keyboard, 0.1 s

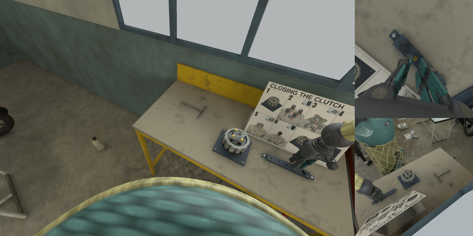R 563 678 289, 0 100 0, -100 0 1, 20. Base. Camera 729, 0 77 63, 100 0 0

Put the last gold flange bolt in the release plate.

> f4
